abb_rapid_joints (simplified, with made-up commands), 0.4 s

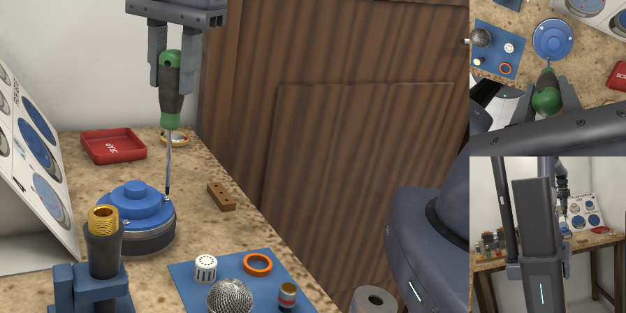R joints 8 25 89 0 66 -72, 480 -60 227, 0 -1 -100, 90 -44 0, 33. Torso joints 518. Camera 401 496 392, -1 -91 -42, -99 -3 11
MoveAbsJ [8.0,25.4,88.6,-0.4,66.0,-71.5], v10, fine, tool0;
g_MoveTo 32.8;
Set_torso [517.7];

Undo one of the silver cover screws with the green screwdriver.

MoveAbsJ [8.2,25.8,88.1,-0.2,66.4,-19.3], v10, fine, tool0;
g_MoveTo 23.4;
